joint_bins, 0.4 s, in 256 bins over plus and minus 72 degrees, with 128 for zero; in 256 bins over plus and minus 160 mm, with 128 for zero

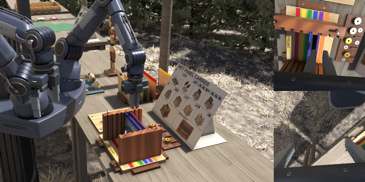R joints -15 -17 -28 115 -28 76 -7, 269 -372 1141, 0 0 -100, 0 100 0, 110. L joints -22 43 2 99 -27 48 -2, 449 42 973, 0 0 -100, 72 70 0, 13. Torso joints 591. Base. Camera 800 -1221 1629, -24 88 -41, 96 27 2

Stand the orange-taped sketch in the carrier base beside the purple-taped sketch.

128 128 128 128 128 128 128 255 134 112 109 142 137 122 164 56 128 128 128 128
